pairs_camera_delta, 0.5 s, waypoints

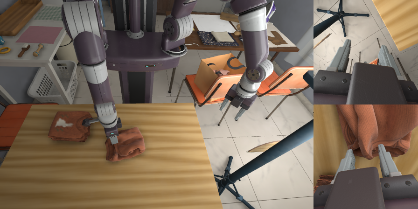R -202 146 753, -8 62 78, 34 75 -57, 50. L 317 31 700, -7 63 77, -75 -54 37, 60. Base. Camera 1528, 8 -62 -78

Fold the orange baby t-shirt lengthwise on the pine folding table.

R: position x=+0 y=+5 z=+6 rotation rx=+0.0 ry=-0.2 rz=-0.2 | L: position x=+0 y=+0 z=+0
